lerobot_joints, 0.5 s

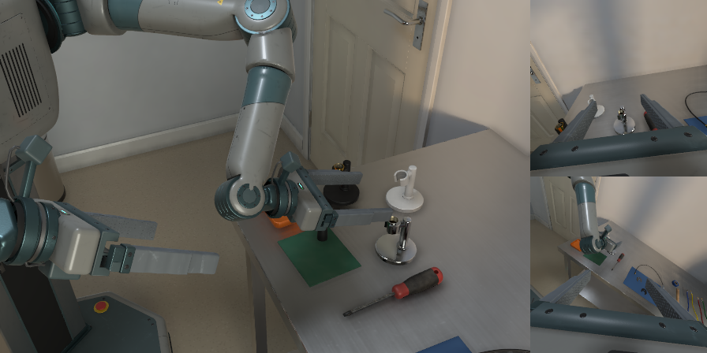R joints 56 42 -25 114 -93 81 -26, 632 -162 353, 39 72 -58, 92 -28 27, 128. L joints 94 14 -125 94 -142 109 136, 750 242 175, 62 73 -29, 76 -65 0, 101. Torso joints 773. Camera 986 -532 855, -40 67 -62, 87 49 -3
{"right_j1.pos": 55.8, "right_j2.pos": 42.4, "right_j3.pos": -24.6, "right_j4.pos": 114.4, "right_j5.pos": -93.5, "right_j6.pos": 81.0, "right_j7.pos": -25.9, "right_grip.pos": 100, "left_j1.pos": 94.0, "left_j2.pos": 14.4, "left_j3.pos": -124.9, "left_j4.pos": 93.6, "left_j5.pos": -141.7, "left_j6.pos": 108.6, "left_j7.pos": 135.8, "left_grip.pos": 79, "t1.pos": 772.6}

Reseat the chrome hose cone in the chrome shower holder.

{"right_j1.pos": 55.2, "right_j2.pos": 42.5, "right_j3.pos": -24.7, "right_j4.pos": 114.6, "right_j5.pos": -93.7, "right_j6.pos": 80.6, "right_j7.pos": -26.2, "right_grip.pos": 100, "left_j1.pos": 95.6, "left_j2.pos": 12.1, "left_j3.pos": -124.6, "left_j4.pos": 96.4, "left_j5.pos": -137.9, "left_j6.pos": 112.1, "left_j7.pos": 138.2, "left_grip.pos": 100, "t1.pos": 776.8}
